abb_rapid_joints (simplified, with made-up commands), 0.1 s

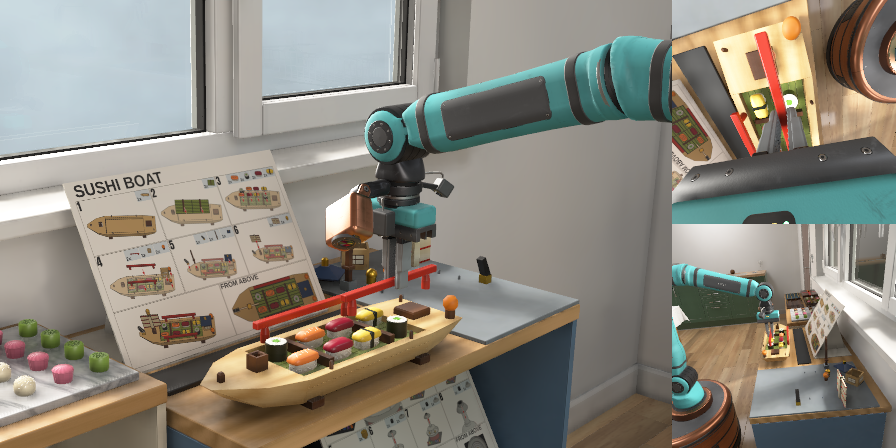R joints -5 -2 110 -1 72 -91, 618 51 128, 0 -1 -100, -99 -11 0, 11. Camera -448 1062 596, 74 -62 -25, -64 -77 2
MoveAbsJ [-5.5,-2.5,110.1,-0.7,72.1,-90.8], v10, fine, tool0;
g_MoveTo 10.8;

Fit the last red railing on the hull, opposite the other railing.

MoveAbsJ [-12.0,-5.2,113.2,-0.3,71.9,-84.5], v300, fine, tool0;
g_MoveTo 0.0;
